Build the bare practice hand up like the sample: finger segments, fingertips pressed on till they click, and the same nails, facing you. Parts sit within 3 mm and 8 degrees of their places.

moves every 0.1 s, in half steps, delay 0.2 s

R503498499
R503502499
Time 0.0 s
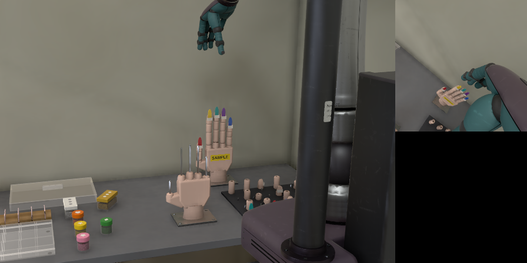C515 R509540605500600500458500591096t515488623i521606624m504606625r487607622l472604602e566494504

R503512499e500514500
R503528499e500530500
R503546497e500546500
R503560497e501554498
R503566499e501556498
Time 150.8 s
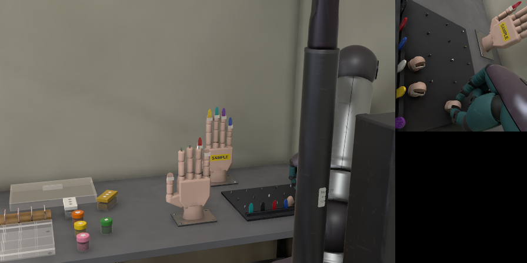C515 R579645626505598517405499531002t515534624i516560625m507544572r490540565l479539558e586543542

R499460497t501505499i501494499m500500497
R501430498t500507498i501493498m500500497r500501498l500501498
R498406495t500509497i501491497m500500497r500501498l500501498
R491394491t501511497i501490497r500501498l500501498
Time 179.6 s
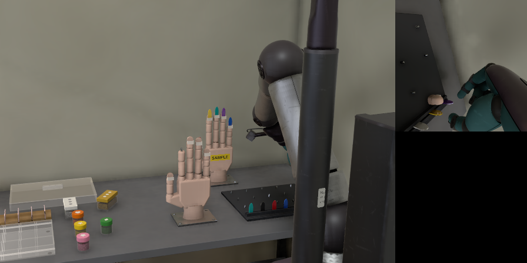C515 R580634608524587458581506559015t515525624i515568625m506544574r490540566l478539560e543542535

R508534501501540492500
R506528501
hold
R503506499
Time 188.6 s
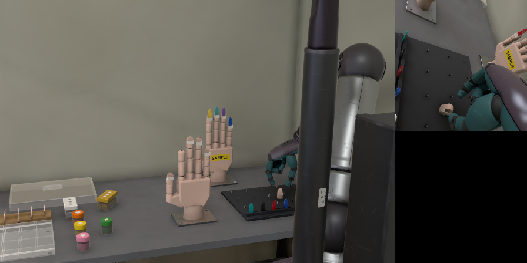C515 R562640621502600509402500522016t515525624i515569626m506543574r490540566l479539560e589542539

hold
hold
R499510497500494500500
R500522496500488500500
R499528497
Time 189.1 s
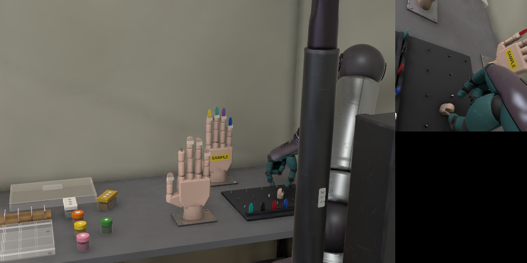C515 R562640621502600508402500521016t515525624i515569626m506543574r490540566l479539560e589542539

R501528498
R501518498
hold
hold
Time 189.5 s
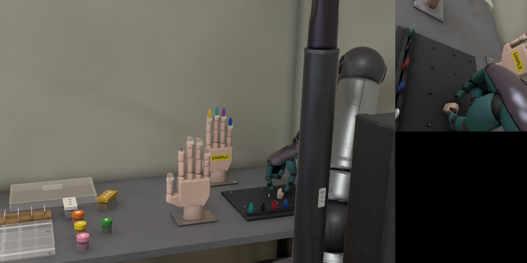C515 R562644621501600508401500516016t515525624i515569626m506543574r490540566l479539560e590544542

hold
hold
Rt500504500i500494500
hold
Rt500504500i500494499
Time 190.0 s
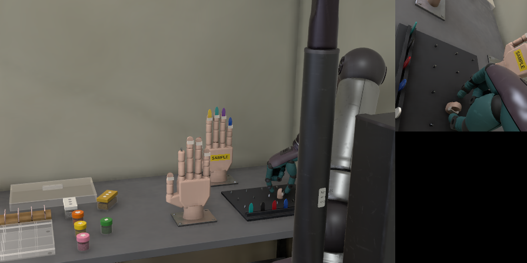C515 R562645620501600508401500516015t515526624i515568626m506543574r490540566l479539560e591544542

Rt500504500i500493499
Rt500504500i501494500
hold
Rt500501500i500499500
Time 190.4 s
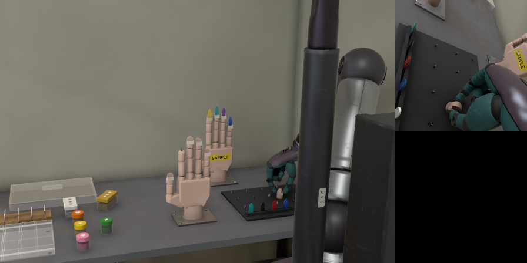C515 R562645620501600508401500516006t515530624i516560626m506543574r490540566l479539560e591544542

R501500498t501506499i501495498m500500499r500500499l500501499
Rt501511497i501490496m501500497r500500497l501500497
Rt502514495i502487495
R501496498m500500497r500500497l501501497
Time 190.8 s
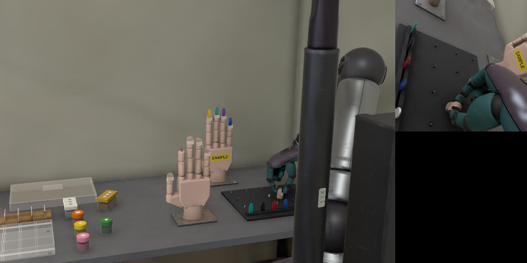C515 R562645620501600508401500516005t515531624i516559625m506543573r490540565l479539559e591544542

R501490498t501514496i502487496m500500497r500500497l501500497
R489480500500502500500t501512497i502488496m500500497
R470466504500506500500m500500497r500500497l500500498
R439450508500516500500t501511497i502488496m500500497r500500497l500500498
